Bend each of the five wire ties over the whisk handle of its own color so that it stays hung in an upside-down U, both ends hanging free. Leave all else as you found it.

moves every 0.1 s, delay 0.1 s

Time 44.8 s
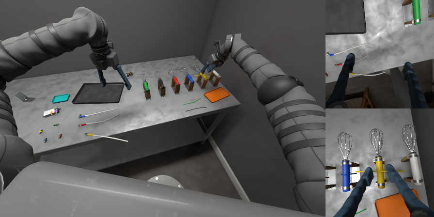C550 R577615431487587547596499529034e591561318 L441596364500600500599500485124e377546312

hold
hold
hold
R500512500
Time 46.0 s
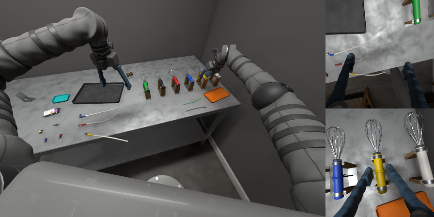C550 R577628432486587548596500528035e590568317 L441596364500600500599500485124e377546313

R501518499
R501514499
hold
hold
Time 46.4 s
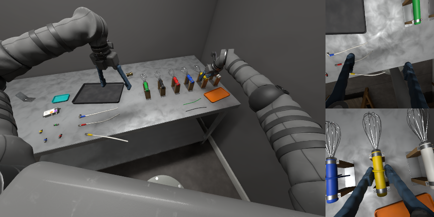C550 R577632432486587547596500528025e588570317 L441596364500600500599500485124e377546312

hold
hold
hold
R501500500499500499523 L517505501500506500460
R501499500 L536511501501513499460
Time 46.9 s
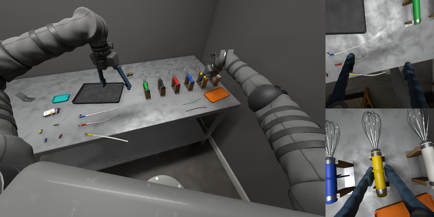C550 R577632432486587547596500527025e588570318 L442597364500600500599500484124e377546313

R500498500 L556517502501518499460
R501494500500500500500 L567521502502520499500
R500480500 L575523502502520498460
R501465499 L579524502502520498460
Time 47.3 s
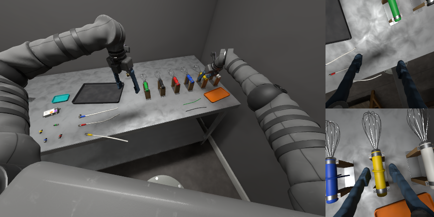C550 R577630432487587547596500527048e588569318 L461603365501600501593500463084e389549323

R504454493500501500500 L581525502502521498460e558522534
R510452484500502500500 L582525502502521498460e562524531
R521463467500504500500 L581525502502520498460e564525527
R531476451500505501500 L580524502502520498469e565524522
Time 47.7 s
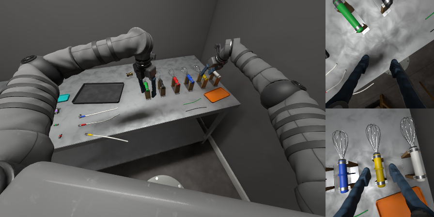C550 R580616428488587548597499525048e600563314 L488611366503600502582499443039e409556334

R538484440499506501500 L581524502502520498500e567524518
R540485435499506501500 L582524502502520498500e570525513
R538480438499506501500 L582525502502520498500
R535476443499506500500 L581525502502520498500
